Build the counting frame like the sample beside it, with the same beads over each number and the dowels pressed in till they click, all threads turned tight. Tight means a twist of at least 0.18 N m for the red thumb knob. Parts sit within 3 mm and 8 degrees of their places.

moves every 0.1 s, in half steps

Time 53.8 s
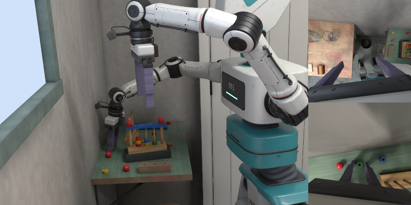C517 R441689694483598505531500595039e520599713 L489589547500600500480500598128e555538515

hold
hold
hold
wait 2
R500488502500502500500
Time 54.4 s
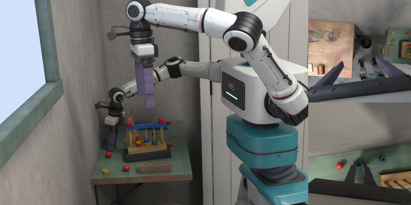C517 R441689694483598505531500595022e520599713 L489589547500600500480500598128e555538515

R500470504500508500500
R498452516500520500500
R496436538500534500500
R498432562500550498500e504474502
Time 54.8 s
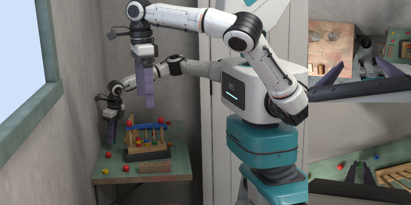C517 R441681697484598507541500591022e522596714 L489589547500600500480500598128e555538515

R501434585500566498500e506474503
R519436590502574500500
R550436580502576500500
R570440562500568500500
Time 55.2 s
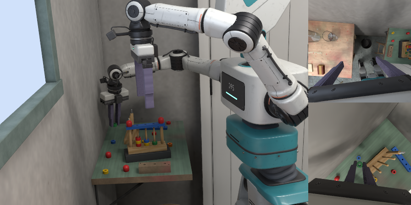C517 R444666714490598514581500559022e526592718 L489589547500600500480500598128e555538516

R574450544500554500500
R563462531500540498500
R548472519500526498500
R531484509500514498500
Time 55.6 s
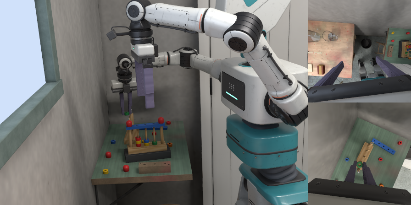C517 R460655724496598517597500523022e537591725 L489589547500600500480500598128e555538516

R514494503
hold
hold
R500512496
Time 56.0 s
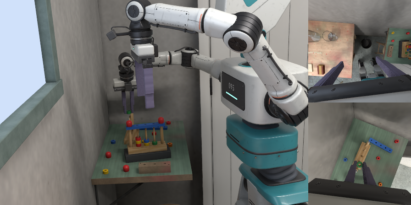C517 R461654724497598517598500520022e538592725 L489589547500600500480500598128e555538516

R501522492
R501526494
R500524498
R502524498
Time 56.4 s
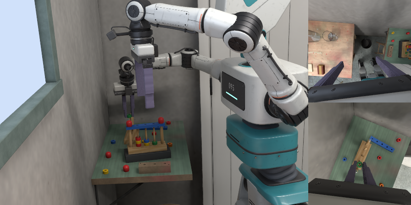C517 R462659723497598517598500521022e538593725 L489589547500600500480500598128e555538516

R500526498500500502500
R500534500
R500544500
R500556500
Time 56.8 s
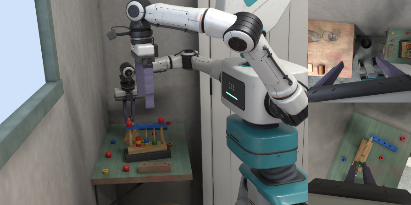C517 R462667723496598517598500520022e538594726 L489589547500600500480500598128e555538516

R500562500
R500558500
R500550500e493500493
R500538500e494500497
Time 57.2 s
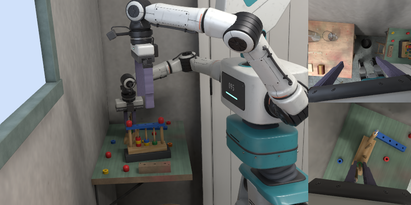C517 R462680723496598517598500521022e536596725 L489589547500600500480500598128e555538516

R500524498
R500514500
hold
hold
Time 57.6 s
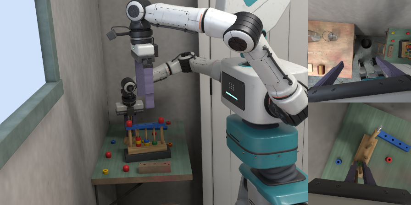C517 R462683723496598517598500521022e536596724 L489589547500600500480500598128e555538515

hold
R500500498500500500510
hold
R500500500
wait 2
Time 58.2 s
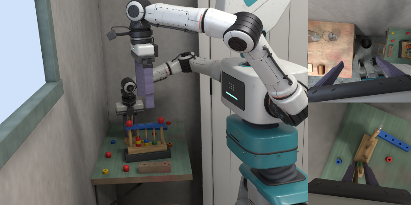C517 R462683723496598517598500521032e536597724 L489589547500600500480500598128e555538515

hold
R500488500
R500468500
R500444500
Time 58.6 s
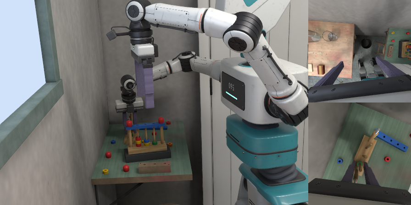C517 R462678723496598517598501521032e536596725 L489589547500600500480500598128e555538516

R502424500
R500410500
R500400500500496498500
R515408490496484498500
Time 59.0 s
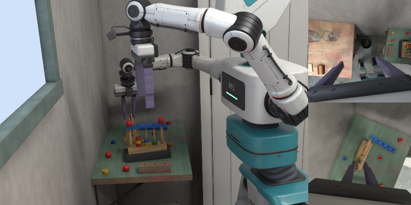C517 R462658723496599516597501524032e539593726 L489589547500600500480500598128e555538516

R539432472490470495500
R558476460487458493500
R565528452485452492500
R556570460487452491500
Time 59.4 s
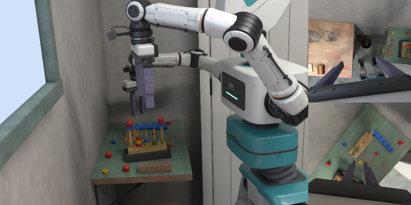C517 R475657714496600505584500554032e548595730 L489589547500600500480500598128e555538516

R539594474489460491500
R520596486491474493500
R507586495496488498500
R502570498
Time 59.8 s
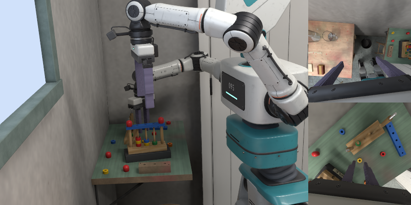C517 R479677711500600501574500567032e550598731 L489589547500600500480500598128e555538516

R500552500
R500532500
hold
hold
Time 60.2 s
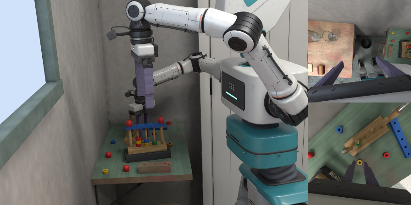C517 R479682711500600501574500567032e549598731 L489589547500600500480500598128e555538516

hold
hold
R500516502498500500508
R500532502
R500532500
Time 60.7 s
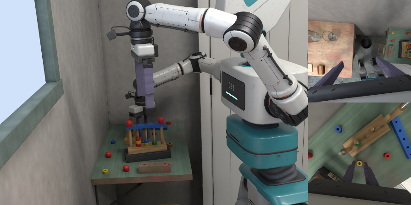C517 R479686711500600500574500567032e549599730 L489589547500600500480500598128e555538515

R500526498
R500514500
hold
hold
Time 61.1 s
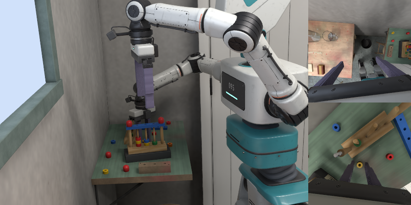C517 R479689711500600500574500567040e548599730 L489589547500600500480500598128e555538515

hold
R500500500
hold
hold
R500500500500500500460
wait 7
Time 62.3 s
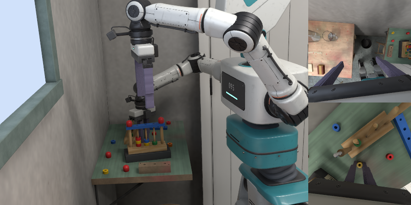C517 R479689711500600500574500567022e548599730 L489589547500600500480500598128e555538516

hold
hold
R500490500
R500472500
R500448500
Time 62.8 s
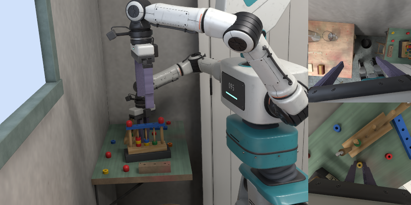C517 R479686711499600500574501567022e549599730 L489589547500600500480500598128e555538516

R500428500
R493412507500504498500
R484402520500508498500
R468408539500512498500
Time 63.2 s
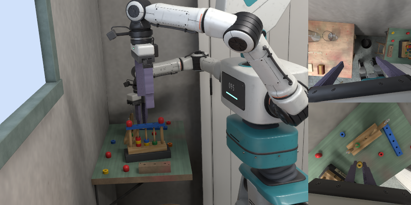C517 R477667713500600500576501565022e550597731 L489589547500600500480500598128e555538516

R451428561500516500500
R444450571502516500500
R445464569502514500500
R454478558502510502500
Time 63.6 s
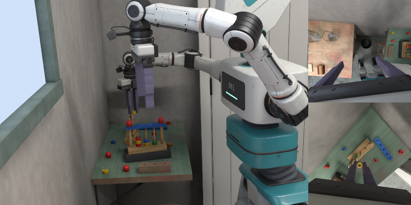C517 R466655727500600499583500555022e540594727 L489589547500600500480500598128e555538516

R467498543502506502500
R479506526
R491504511
R498502502502500500500e500490498
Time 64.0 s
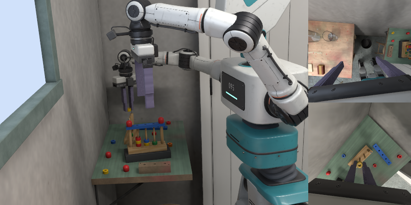C517 R461654734500600499585501553022e535593724 L489589547500600500480500598128e555538515

Re502492500
hold
hold
hold
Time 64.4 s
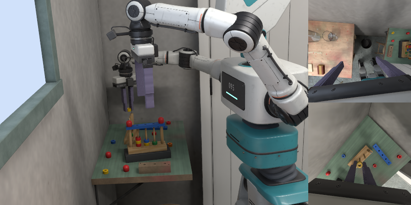C517 R461654734500600500585500553022e535592724 L489589547500600500480500598128e555538515

R506512497
R509522491
R507524493
R504522496
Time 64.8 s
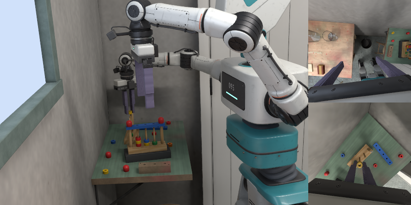C517 R462658732500600500585500553022e537594725 L489589547500600500480500598128e555538515

R502524498
R502526500
R500534500
R502544500
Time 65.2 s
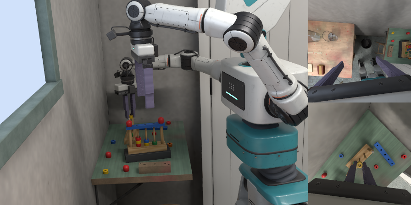C517 R463665732500600500585500553022e538595725 L489589547500600500480500598128e555538515

R500554500
R500562500
R500560500
R500552500
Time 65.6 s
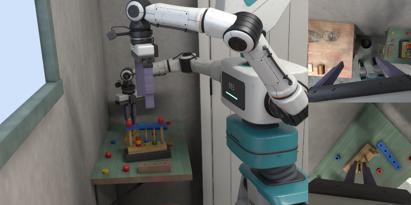C517 R463677732500600500585500553022e537598725 L489589547500600500480500598128e555538515

R500538500
R500526500
R500514500
hold
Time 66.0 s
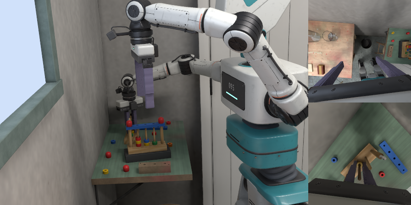C517 R463684732500600500585500553022e536599724 L489589547500600500480500598128e555538515

hold
R500500500500500500510
hold
hold
hold
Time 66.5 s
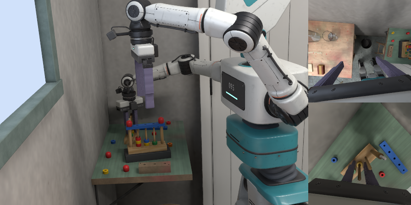C517 R463684732500600500585500553032e536599724 L489589547500600500480500598128e555538515

R500486500
R500462500
R500436500
R500416500
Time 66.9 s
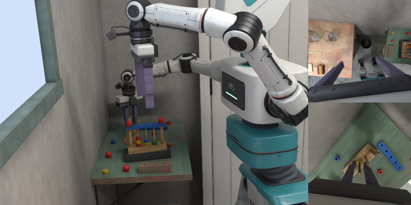C517 R463676732499600500585501553032e537598725 L489589547500600500480500598128e555538515

R498400498500498500500
R492390495502492500500
R474424483506478503500e479478488
R444492462508460505500e461482474
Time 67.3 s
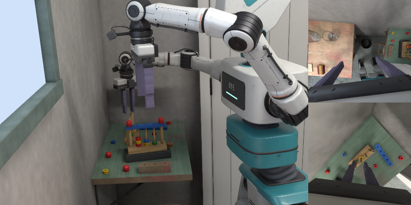C517 R460655730498600501580501560032e536593725 L489589547500600500480500598128e555537515

R427548450509446507500e455502471
R427574452511440511500e459514474
R440584460509444511500e470518479
R453582469507454511500
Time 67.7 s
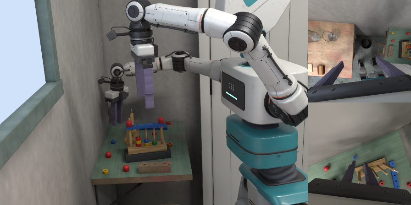C517 R445669720490599506548500588032e527595718 L489589547500600500479500598128e555538516

R468572479503466510500
R483558488501480506500
R494536495500490504500
R498514498
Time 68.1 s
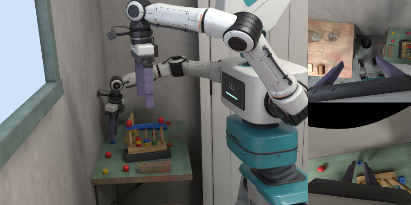C517 R440682717484599505531500595032e524599717 L489589547500600500480500598128e555538516

R500502500
hold
hold
hold
R500516502500500500508
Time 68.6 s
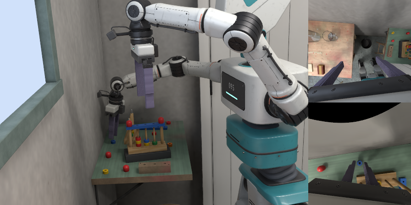C517 R440682717484599505531500595032e525599717 L489589547500600500480500598128e555538516

R500532502
R500534500
R500526500
R500514500
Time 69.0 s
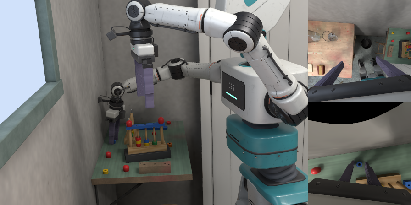C517 R440689717484599505531500595040e524602716 L489589547500600500480500598128e555538516

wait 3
R500500500
hold
hold
R500500500502500500460
hold
hold
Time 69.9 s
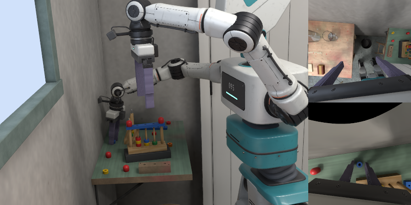C517 R440689717484598506531499595032e523602716 L489589547500600500480500598128e555538516

hold
hold
hold
R500490500
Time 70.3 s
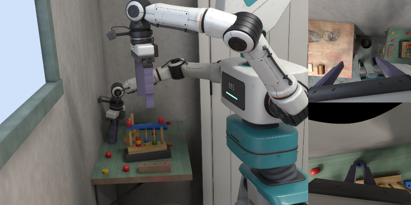C517 R440689717484598506531499595022e523602716 L489589547500600500480500598128e555538516

R500474500
R500454500498504500500
R504436502498514500500
R515424512500536500500
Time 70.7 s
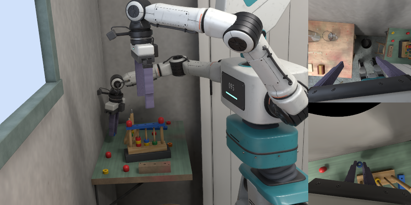C517 R441677718484598507539500592022e525599717 L489589547500600500480500598128e555538516

R532418525500562500500
R547424535500578498500
R556436540500584498500
R558450542500580500500
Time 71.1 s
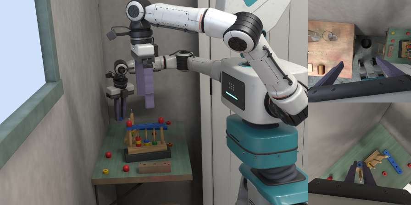C517 R451661726490598515584500554022e532594722 L489589547500600500480500598128e555538516

R558458542498570500500
R550466537498552498500
R538476526500534498500
R524486517502518500500
